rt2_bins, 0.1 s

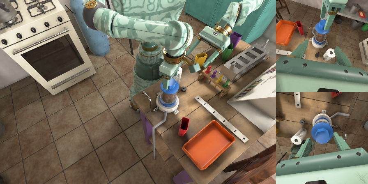R 510 31 191, 0 0 -100, 78 -63 0, 68. L 433 155 214, 43 -71 -56, -86 -52 -1, 82. Base. Camera 877 -78 682, -55 -4 -83, 7 99 -10

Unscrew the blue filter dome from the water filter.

0 128 128 125 128 128 128 97 128 128 128 128 128 128 65 128 128 128
